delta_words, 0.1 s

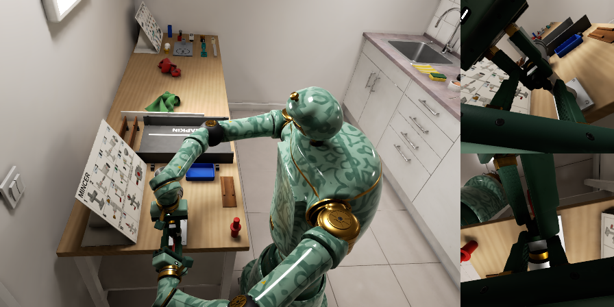R -120 869 617, 7 100 0, -99 7 -9, 24. L -118 871 590, -9 0 100, 61 79 5, 50. Base. Camera 1811, 5 65 76, 100 -8 0

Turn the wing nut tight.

R right 0 tipaway 0 close 24 L right 0 tipaway 0 close 40 B500500500
